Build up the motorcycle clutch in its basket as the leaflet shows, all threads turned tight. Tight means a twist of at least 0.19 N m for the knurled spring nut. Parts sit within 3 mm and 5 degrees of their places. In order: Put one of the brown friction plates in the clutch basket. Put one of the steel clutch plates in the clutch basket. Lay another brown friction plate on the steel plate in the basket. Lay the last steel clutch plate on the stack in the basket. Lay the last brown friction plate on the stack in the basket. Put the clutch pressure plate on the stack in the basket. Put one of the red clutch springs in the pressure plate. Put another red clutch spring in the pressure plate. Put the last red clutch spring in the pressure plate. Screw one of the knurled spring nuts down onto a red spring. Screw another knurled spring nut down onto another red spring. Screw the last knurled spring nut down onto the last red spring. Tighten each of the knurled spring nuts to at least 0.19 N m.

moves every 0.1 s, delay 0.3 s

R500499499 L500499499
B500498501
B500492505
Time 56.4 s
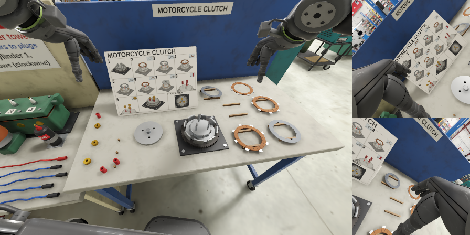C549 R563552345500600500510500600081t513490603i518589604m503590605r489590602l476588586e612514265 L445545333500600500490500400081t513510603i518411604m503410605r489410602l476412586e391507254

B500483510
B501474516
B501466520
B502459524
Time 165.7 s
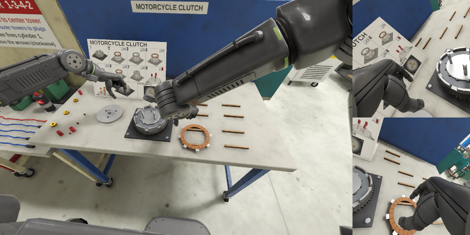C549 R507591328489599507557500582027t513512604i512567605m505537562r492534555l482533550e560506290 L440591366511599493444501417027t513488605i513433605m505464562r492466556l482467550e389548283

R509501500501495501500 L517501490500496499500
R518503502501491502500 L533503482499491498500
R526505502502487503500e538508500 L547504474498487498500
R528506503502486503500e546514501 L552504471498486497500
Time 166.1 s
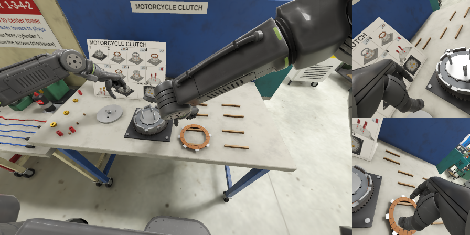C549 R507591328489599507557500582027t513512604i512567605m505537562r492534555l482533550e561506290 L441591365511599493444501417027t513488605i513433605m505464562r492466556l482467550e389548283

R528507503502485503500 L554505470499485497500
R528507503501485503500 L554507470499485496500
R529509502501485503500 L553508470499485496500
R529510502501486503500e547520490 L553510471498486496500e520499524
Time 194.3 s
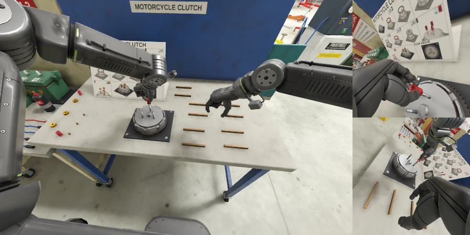C549 R539590335500600501410500543026t513512605i512566605m505537562r492534555l482533550e615537276 L472595360499600500570500429008t513471604i521452605m504450604r491465547l482465543e434515304

hold
L499500499t503485495r500499500
L498500499
hold
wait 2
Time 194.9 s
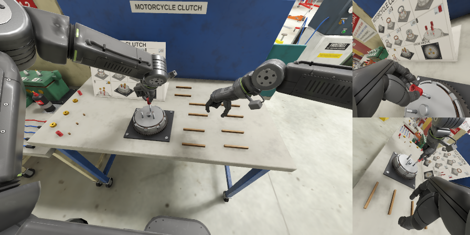C549 R539590335500600501410500543026t513512605i512566605m505537562r492534555l482533550e615537276 L472595360500600500570500429008t513471604i521452605m504451604r491464547l482465543e434515304

L500503498
L500508497
L500515498
L500520498
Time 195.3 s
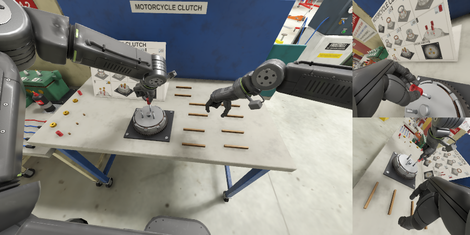C549 R539590335500600501410500543026t513512605i512566605m505537562r492534555l482533550e615537276 L472595360500600500570500429008t514472604i521452605m504451604r491464547l482465543e433516304

L500524499
L500524499
L499516499
hold
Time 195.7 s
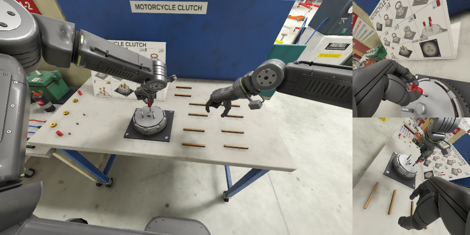C549 R539590335500600501410500543026t513512605i512566605m505537562r492534555l482533550e615537276 L472601360500600500570500429008t514472604i521452605m504451604r491464547l482465543e434519306

hold
hold
hold
Lt500488496i497508497m500505497
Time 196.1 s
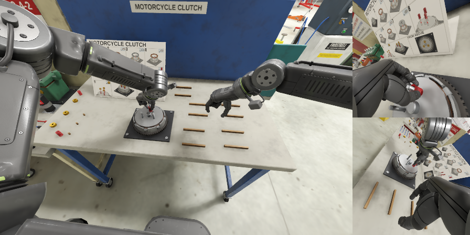C549 R539590335500600501410500543026t513512605i512566605m505537562r492534555l482533550e615537276 L472606360500600500570500429008t514472604i521452605m504451604r491464547l482465543e435521307

Lt500496499i499503499m500502499
Lt500501500i500499500m500499500
Li501499500
Lt500501500i500498500m500498500
Lt500502500i500498500m500497500
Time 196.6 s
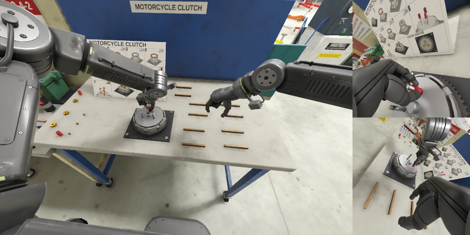C549 R539590335500600501410500543026t513512605i512566605m505537562r492534555l482533550e615537276 L472606360500600500570500429009t513473604i521452605m504451604r491464547l482465543e435521307

Lt500506500i500493500m500493501r500501501l500501501
Lt500510500i500489500m500489501r500501504
Lt500507500i499490500m501492501r500501503l500502504
Lt499504500i499494500r500501505
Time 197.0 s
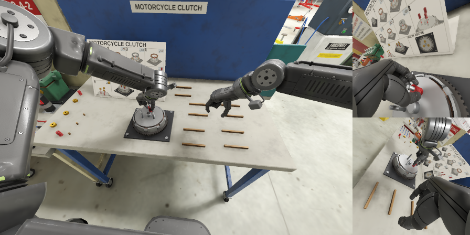C549 R539590335500600501410500543026t513512605i512566605m505537562r492534555l482533550e615537276 L472606360500600500570500429014t513475604i521449605m504448604r491464547l482465543e435521308

Lr500501504
Lr500501504l501501502
Lr500500502l501501502
Lr500500502
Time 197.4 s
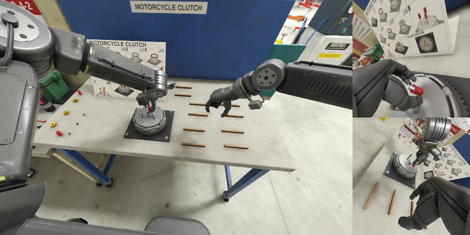C549 R539590335500600501410500543026t513512605i512566605m505537562r492534555l482533550e615537276 L472606360500600500570500429031t513482604i520438605m505439605r492466552l482467546e435521308

Lr500500501l500500501
Ll500500501
L500496499
L499482499e499490495
L495468498l500499501e493482489
L479468494501503500500e476481483
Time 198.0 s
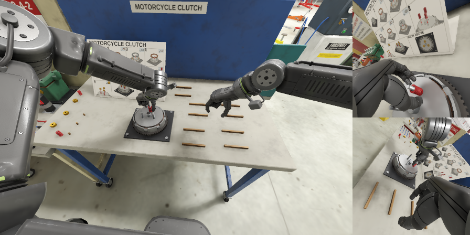C549 R539590335500600501410500543026t513512605i512566605m505537562r492534555l482533550e615537276 L472606360500600500570500429032t513483604i520438605m505439605r492466555l482468549e435521307

L460478489500506500500e459486478
L444490486500507500500e447493474
L438497484500508499500e438506471
L437502484500508500500e433519468
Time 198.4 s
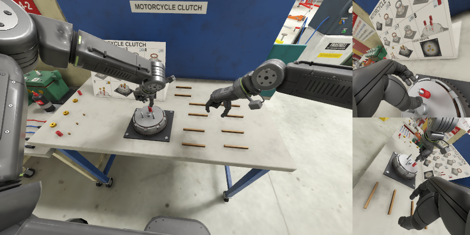C549 R539590335500600501410499543026t513512605i512566605m505537562r492534555l482533550e614537276 L468597359500600500569501427032t513483604i520438605m505439605r492466555l482467550e427515302

L437505483500507500500e432533465
L438508483500506500500e434544460
L438509483500505500500e439552455
L438510484500505501500e447557451
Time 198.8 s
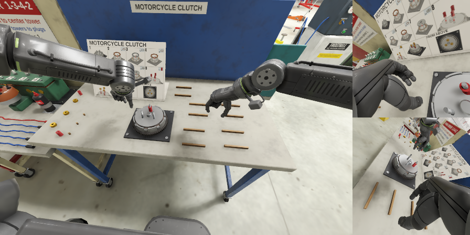C549 R539590335500600501410500543026t513512605i512566605m505537562r492534555l482533550e615537276 L446596353500600500561500421032t513483604i520438605m505439605r492466555l482467550e403520290

L438510484500505501500e458556449
L438511484500505501500e467552447
L437510483500505500500e476544446
L437510483500505501500
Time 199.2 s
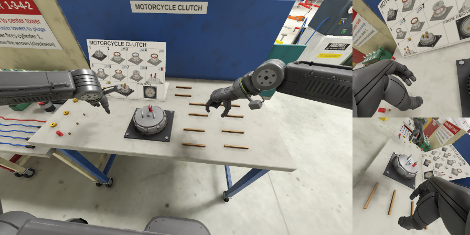C549 R539590335500600501410500543026t513512605i512566605m505537562r492534555l482533550e615538276 L424599348501600500555500416032t513483604i520438605m505439605r492466555l482467550e383540272

L438509483500505501500
L438509484500505501500
L439510484500505500500e496516462
L442515485500505500500e499512471
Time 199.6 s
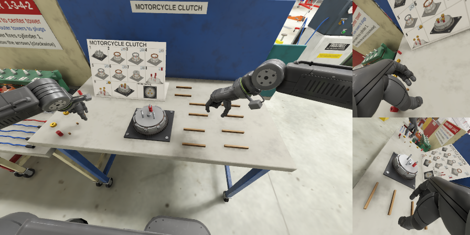C549 R539590336500600501410500543026t513512605i512566605m505537562r492534555l482533550e615538276 L401603342501600500549500413032t513483604i520438605m505439605r492466555l482467550e376555252

L448520486500504501500e500509478
L463527490501503501500e500504487
L478530493e500501496
L491522496
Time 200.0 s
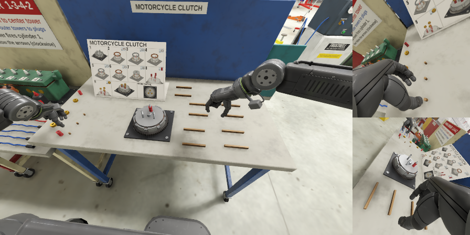C548 R539590336500600501410500543026t513512605i512566605m505537562r492534555l482533550e615538276 L379608337501600500543499410032t513483604i520438605m505439605r492466555l482467550e375560240

L498510498
hold
hold
hold
